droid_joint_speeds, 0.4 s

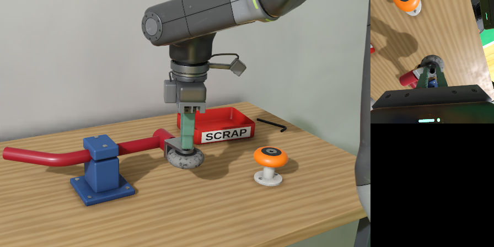R joints -22 24 86 0 70 132, 503 111 117, 0 0 -100, -94 34 0, 19. Torso joints 380. Base. Camera -215 488 476, 82 -43 -37, -45 -89 4

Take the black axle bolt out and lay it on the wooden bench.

[0.00, 0.00, -0.01, 0.00, 0.02, 0.59, 1.00, 0.000, 0.000, 0.000, 0.000]
